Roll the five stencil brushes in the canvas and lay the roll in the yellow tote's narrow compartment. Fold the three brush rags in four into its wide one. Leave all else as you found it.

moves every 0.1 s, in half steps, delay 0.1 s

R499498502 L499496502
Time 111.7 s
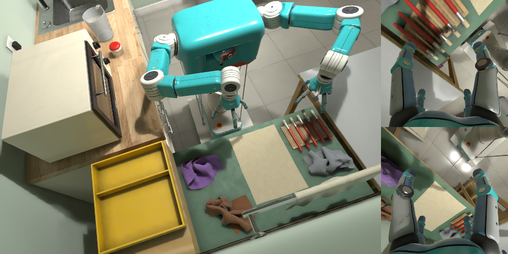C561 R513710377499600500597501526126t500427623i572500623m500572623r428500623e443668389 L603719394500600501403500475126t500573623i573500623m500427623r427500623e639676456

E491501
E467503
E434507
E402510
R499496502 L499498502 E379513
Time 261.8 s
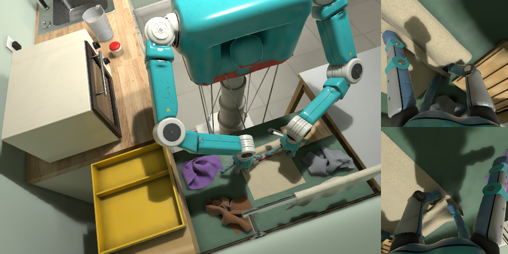C561 R523750332500600500466500594022t500482623i596500609m500518623r410500614e460661333 L573750348500600500473500596023t500518623i594500611m500482623r404500608e624686399

R498494500 L500494500i502500498
R498488500 L502490500
R496484499 L504486499
R496482499 L504482499
R494476499 L506478501i502500498
R492472498 L509474504
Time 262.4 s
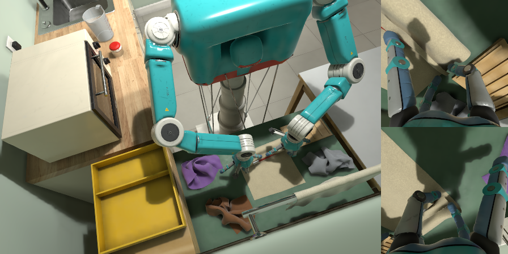C561 R523747331500600500466500594022t500482623i596500609m500518623r410500614e458659332 L574747347500600500473500596023t500518623i593500611m500482623r404500608e625685398

R490468498 L513470505
R492464498 L519466507i502500498
R490464498 L523462506
R490466499 L525462506i502500498
R490466499 L525466508i504500496
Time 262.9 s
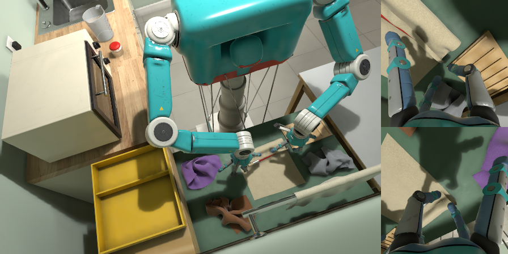C561 R520738330500600500466500594022t500482623i596500609m500518623r410500614e454653330 L579738349500600500473500596023t500518623i592500612m500482623r404500608e631682400

R492470500 L523470508
R496482501 L513482505
L503492503
hold
hold
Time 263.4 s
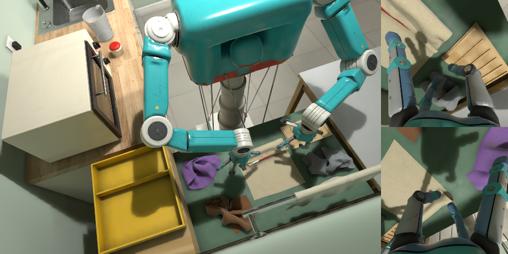C561 R519734330500600500466500594022t500482623i596500609m500518623r410500614e452651329 L583733350500600500473500596023t500518623i592500612m500482623r404500608e634680401

R507498487t500496500m500504500 L498498483t500504500m500496500
R515498473500498500500t500491500m500509500 L496498466t500509500m500492500
R521498466500496500500 L496498458m500492500
R522500464500496500500 L497500456
R524500465500496500500 L495502453
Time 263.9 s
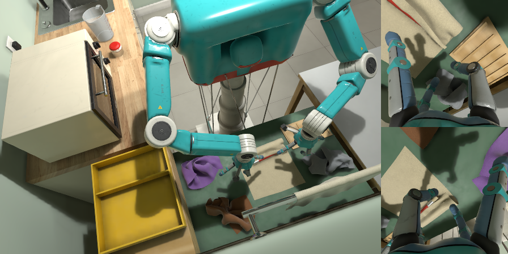C561 R523734323500600501464499593039t500474623i596500609m500525623r410500614e457651329 L582734341501600500473500596038t500526623i592500612m500475623r404500608e630679395

R524502463498496500500 L495502453
R523504460498496500500 L498504452
R521506458500496500500 L500506452
R520508462500496500500 L500508459
R517510465498496500500 L501510463
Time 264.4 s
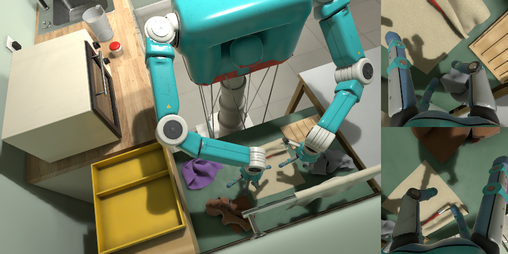C561 R529736312500600501460499592040t500473623i596500609m500527623r410500614e466653330 L582736328500600501473500596040t500527623i592500612m500473623r404500608e623676387

R516514471 L502512469
R513516474 L501516473
R510518478 L502520478
R507520481 L501520482
R506518485 L503518488
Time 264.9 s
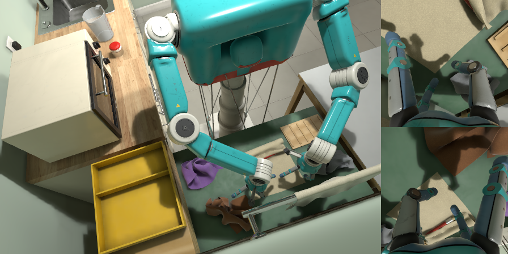C561 R533742304500600501459500591040t500473623i596500609m500527623r410500614e474657333 L582742320500600500473500596040t500527623i592500612m500473623r404500608e617675382

R505516489 L502516492
R503508495 L501508496
hold
hold
hold
R499506498 L499506498
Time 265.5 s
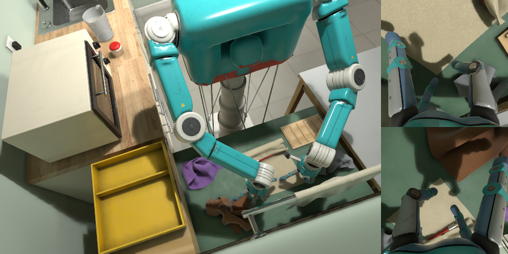C561 R533744303500600500459500591040t500473623i596500609m500527623r410500614e477658335 L582744319500600500473500596040t500527623i592500612m500473623r404500608e615675382

R499514496 L497514495
R501518496 L495516495
R501520496 L497516495
R500518498 L497516497
R500514502 L498514500
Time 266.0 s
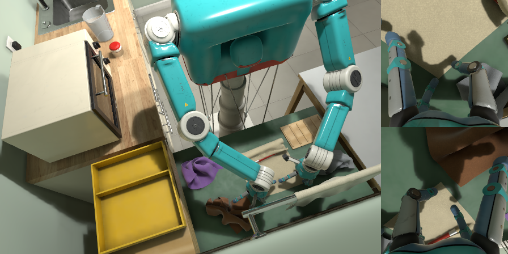C561 R533749301500600500459500591040t500473623i596500609m500527623r410500614e481662338 L582749317500600500473500596040t500527623i592500612m500473623r404500608e611675380

R498510501 L500510502
R500508502 L500506502
hold
hold
hold
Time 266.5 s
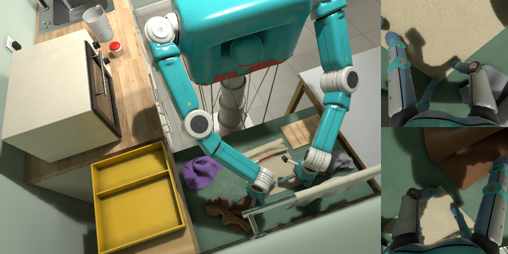C561 R533752301500600500459500591040t500473623i596500609m500526623r410500614e483663339 L581751317500600500473500596040t500526623i592500612m500473623r404500608e609676380

hold
L500500502
R500502502 L500502502
hold
Rm500501501
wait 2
Rt500508500m500493501r494500494 Lt500492500m500508500
Rt500502500m500498500 Lt500498499m500503499
R500502500t500506498i499500501m500492497r495500496 Lt500494498i502500498m500508497r502500502
Rt500508497i495500504m500487495r499500500 Lt500491496i499500501m500512495r505500504
Rr503500503 Li497500503
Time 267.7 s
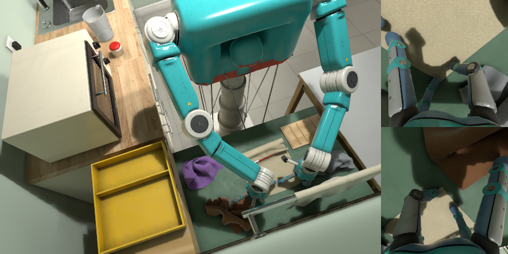C561 R533752301500600500459500591030t500478622i596500609m500521622r408500612e483663339 L581751317500600500473500596029t500522622i592500612m500479621r404500609e609676380

Ri495500504r506500504 Li496500503m500508498r505500504
Rt500503499i495500504r505500504 Lt500498500i496500503r505500504
Rt500503500i495500504m500497500r505500503 Lt500504504i507500494m500494505r495500496
Rt500502500i494500504r502500501 Lt500502504m500496505
Rt500502500i494500504m500498500 Lt500503502m500497502r495500496
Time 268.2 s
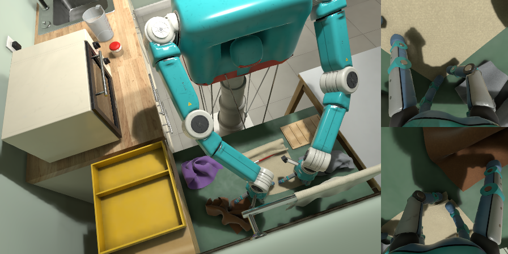C561 R533752301500600500459500591011t500486620i588500615m500511619r415500617e483663339 L581752317500600500473500596016t500515621i591500614m500486621r408500612e609676380

Rt500503499m500497499r504500502 Lt500497499i502500498m500507497r502500501
Ri495500503r505500503 L500498502t500495498i498500501m500509496r505500504
Rt500506497m500492496 L500496502t500497499i499500501m500506498r504500503
Rt500507497m500491496r504500502 L500494500t500505501i502500498m500495501r499500500
Ri498500501m500492496 Lt500514503i505500495m500483504r496500497
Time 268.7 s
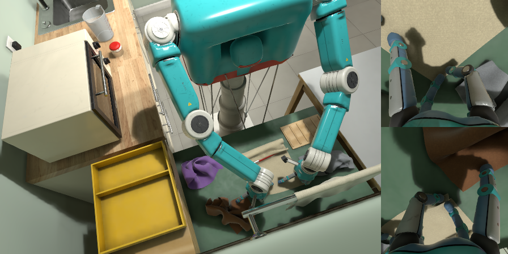C561 R533752301500600500459500591001t500491618i581500619m500506617r420500620e483663339 L581751317500600500473500596006t500511621i590500614m500492619r409500612e609676380

Ri498500501m500493497 Lt500515503i506500495m500481504r495500496
Rt500505498r502500501 Lt500510501
Rt500506497i498500501m500492496r502500501 Lt500505500
Rt500507497m500492496 Lt500503500m500497500
Ri498500501m500491496
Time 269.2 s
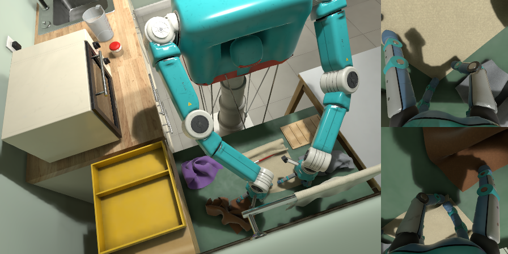C561 R533752301500600500459500591000t500492620i580500620m500504618r423500621e483663339 L581751317500600500473500596040t500527623i596500609m500474623r405500609e609676380

Rt500508496m500491495r501500500 Lm500499500
Ri498500501m500490495 L500496502
Rt500509496m500490494r501500500 L500494500
Lt500499500
Rt500509495i498500501 L500494500
Rm500489493 L500494502
